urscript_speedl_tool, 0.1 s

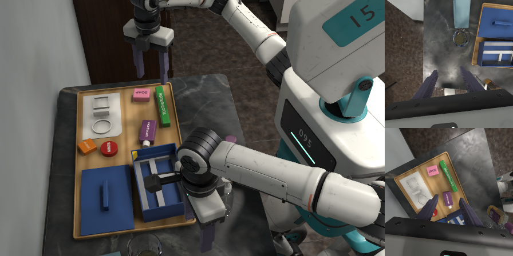R -115 851 981, 0 100 -1, 91 0 -41, 64. L 12 824 467, 0 100 0, -38 0 92, 70. Base. Camera 1047, 0 74 67, 100 0 0

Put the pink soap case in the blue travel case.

speedl(in_tool([0.075, -0.112, 0.117, 0.04, -0.04, 1.35]), a=5) # right
rq_move(127) # right
speedl(in_tool([-0.004, -0.059, 0.083, 0.00, 0.00, 0.00]), a=5) # left
rq_move(116) # left
set_base([0.000, 0.000, 0.00])
